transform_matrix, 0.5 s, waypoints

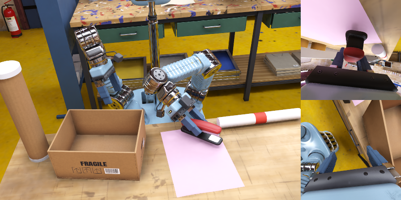R 434 -191 970, 20 25 -95, 95 -30 12, 94. L 601 104 914, 55 62 -56, -74 67 0, 39. Camera 1329 -75 1569, -81 2 -58, 7 100 -6
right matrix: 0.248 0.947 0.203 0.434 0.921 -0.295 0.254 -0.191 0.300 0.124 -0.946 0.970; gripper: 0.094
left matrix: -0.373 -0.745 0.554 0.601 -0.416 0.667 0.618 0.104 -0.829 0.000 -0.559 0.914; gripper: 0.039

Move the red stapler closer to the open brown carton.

right matrix: 0.248 0.947 0.204 0.435 0.921 -0.295 0.253 -0.190 0.300 0.125 -0.946 0.970
left matrix: -0.387 -0.722 0.574 0.592 -0.403 0.692 0.599 0.092 -0.829 0.001 -0.559 0.897; gripper: 0.064
